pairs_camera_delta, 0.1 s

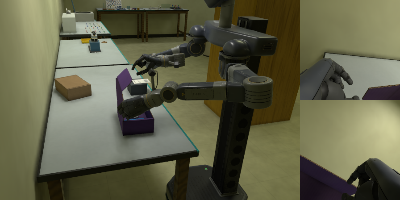R -69 -149 1305, -75 66 4, -61 -68 -41, 10, tips 15 31 123, 16 68 125, 7 44 67, -10 40 59, -22 40 54. L -104 43 1087, -36 33 87, 88 -18 43, 14, tips 15 -26 125, 16 -67 125, 6 -44 75, -10 -40 66, -21 -39 59. Base. Camera 677, 2 -91 -41

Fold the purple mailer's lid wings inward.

R: position x=-17 y=-10 z=+44 rotation rx=-7.6 ry=+2.8 rz=-11.4 grip=+3 thumb thumb_x=+0 thumb_y=-3 thumb_z=+1 index index_x=-1 index_y=-1 index_z=+0 middle middle_x=+0 middle_y=+0 middle_z=+5 ring ring_x=+0 ring_y=+0 ring_z=+3 little little_x=+1 little_y=-1 little_z=+4 | L: position x=-1 y=+0 z=+1 rotation rx=-0.1 ry=+0.0 rz=+0.0 grip=-1 thumb thumb_x=+0 thumb_y=-1 thumb_z=-1 index index_x=+0 index_y=+0 index_z=+0 middle middle_x=+0 middle_y=+0 middle_z=+0 ring ring_x=+0 ring_y=+0 ring_z=+0 little little_x=+0 little_y=+0 little_z=+0 | base forward=+0 left=+0 turn_left=+0.0
